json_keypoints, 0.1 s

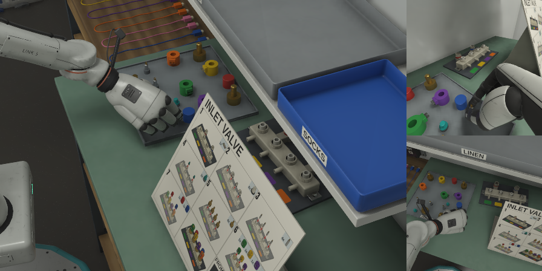R 579 136 40, 49 30 -82, 55 -84 3, 0, tips 21 53 176, 23 79 178, 9 61 101, -14 57 90, -30 56 81. Base. Camera 407 -1131 1130, 14 72 -68, 98 -22 -3
{"arm": {"points": [519.3, 100.3, 138.2, 573.1, 144.1, 39.8, 584.0, 127.3, 40.3], "thumb": [21.4, 53.0, 176.4], "index": [23.1, 79.4, 178.1], "middle": [9.0, 61.1, 101.4], "ring": [-13.9, 57.0, 90.3], "little": [-29.9, 55.6, 81.2]}, "base": [0.0, 0.0, 0.000]}

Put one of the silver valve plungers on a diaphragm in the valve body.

{"arm": {"points": [520.5, 99.7, 153.6, 574.2, 143.5, 55.2, 585.1, 126.7, 55.7], "thumb": [22.4, 63.0, 173.4], "index": [24.8, 69.5, 175.2], "middle": [9.0, 61.1, 96.4], "ring": [-13.9, 57.0, 86.3], "little": [-28.9, 56.6, 77.2]}, "base": [-0.1, 0.2, 0.000]}
